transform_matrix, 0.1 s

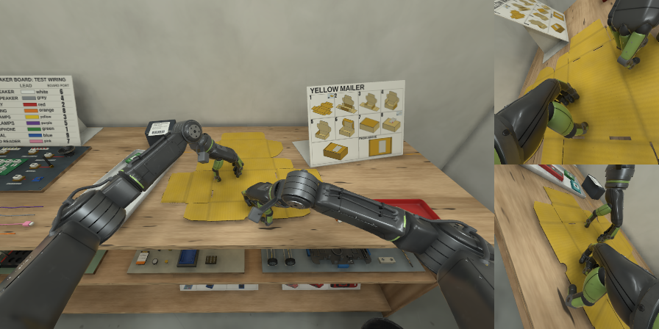R 461 -27 5, 4 4 -100, 80 60 5, 31, tips 16 15 108, 16 78 107, 6 44 74, -10 40 66, -21 39 59. L 615 68 17, 1 0 -100, -39 92 0, 53, tips 15 -13 124, 21 -81 125, 4 -81 125, -12 -81 122, -27 -83 109. Base. Head 0 39. Camera 102 -1 483, 78 0 -63, 0 -100 0
right matrix: -0.601 0.798 0.041 0.461 0.799 0.600 0.036 -0.027 0.004 0.054 -0.999 0.005; gripper: 0.031; thumb: 0.016 0.015 0.108; index: 0.016 0.078 0.107; middle: 0.006 0.044 0.074; ring: -0.010 0.040 0.066; little: -0.021 0.039 0.059
left matrix: -0.922 -0.388 0.013 0.615 -0.388 0.922 0.004 0.068 -0.014 -0.001 -1.000 0.017; gripper: 0.053; thumb: 0.015 -0.013 0.124; index: 0.021 -0.081 0.125; middle: 0.004 -0.081 0.125; ring: -0.012 -0.081 0.122; little: -0.027 -0.083 0.109
base: 0.000 0.000 0.000
head: 0.002 0.679

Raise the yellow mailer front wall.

right matrix: -0.603 0.796 0.051 0.469 0.798 0.602 0.038 -0.027 0.000 0.064 -0.998 0.008; gripper: 0.015; thumb: 0.010 0.022 0.103; middle: 0.006 0.044 0.075; little: -0.021 0.039 0.060
left matrix: -0.922 -0.386 -0.015 0.611 -0.386 0.922 0.031 0.071 0.002 0.034 -0.999 -0.006; gripper: 0.051; thumb: 0.018 -0.014 0.124; index: 0.022 -0.080 0.125; middle: 0.005 -0.080 0.126
head: 0.004 0.682
